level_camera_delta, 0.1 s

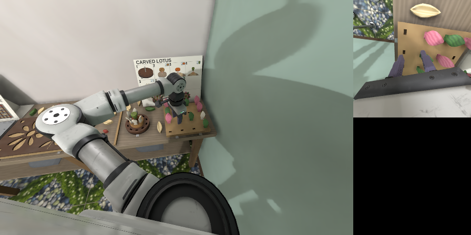R 1 490 414, 2 100 1, -49 0 87, 44. Base. Camera 1389, 0 76 65, 100 0 0

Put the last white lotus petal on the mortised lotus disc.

R540500511500556500500 B500500500
